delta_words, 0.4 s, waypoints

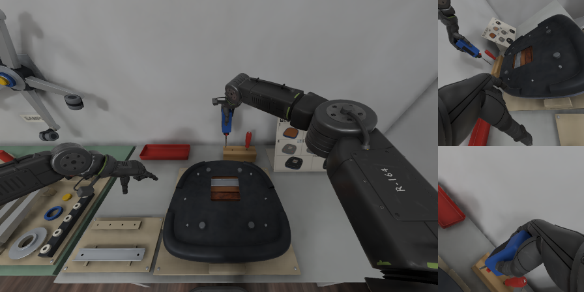R 28 355 567, -3 100 -2, -19 1 98, 36, tips 16 13 105, 16 63 105, 3 61 105, -10 60 102, -23 58 92. L -265 432 279, 0 100 0, -85 0 -53, 61, tips 12 10 103, 13 -89 104, 5 -36 62, -8 -34 56, -18 -33 50. Base. Head 0 42. Camera 1442, 0 67 74, 100 0 0

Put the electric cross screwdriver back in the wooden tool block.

R left 2 up 2 near 2 ccw 1 close 15t501523495i501487497m501492498r500497499l500500500 L left 2 near 2 tipaway 0 close 1t500500500i500500501m500500500r500500500l500500500 B557456500
